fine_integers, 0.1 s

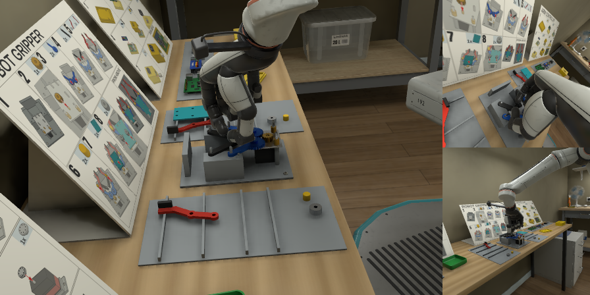R 668 18 856, 2 5 -100, 11 -99 -5, 4, tips 24 49 155, 25 85 156, 9 63 104, -14 58 93, -30 56 84. Camera 914 695 1255, -28 -82 -50, -93 36 -9
66757,1839,85628,-30884,-1729,-309,385,2385,4873,15459,2532,8519,15628,903,6256,10382,-1409,5786,9282,-3033,5568,8390

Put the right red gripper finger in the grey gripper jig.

67242,-784,86936,-30977,-1740,-289,374,2392,4854,15456,2479,8439,15684,871,6200,10469,-1409,5690,9383,-2986,5581,8427
